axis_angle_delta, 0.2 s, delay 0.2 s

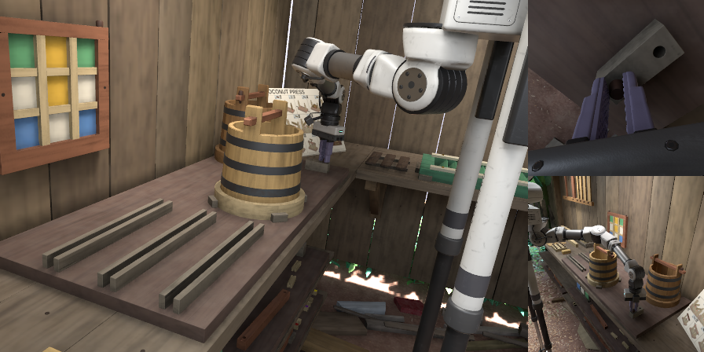R 507 -576 76, 0 0 -100, 83 -55 0, 15. Base. Camera 277 889 430, 28 -92 -29, -94 -32 10

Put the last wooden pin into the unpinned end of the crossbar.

position: 0.0 0.0 1.9; rotation: 0.81 0.58 0.01 0.1; gripper: 0.0
base: 0.0 0.0 0.0
